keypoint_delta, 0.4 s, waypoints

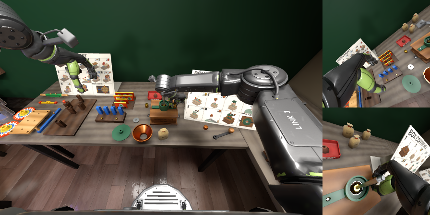R 77 446 448, 0 100 0, 72 0 69, 16, tips 13 31 124, 24 63 125, 6 61 124, -10 40 59, -21 39 54. L -285 236 357, 0 100 0, -2 0 -100, 75, tips 15 -2 125, 24 -92 125, 7 -92 126, -10 -40 66, -21 -39 60. Base. Head 0 47. Camera 559, 0 73 69, 100 0 0

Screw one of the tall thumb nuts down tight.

R500499502501500490500500509t500496500i500505500m500504500r500500500l501500501 L501500500500500495500500504t500500500m500499500r500500500l500500500 B500500500
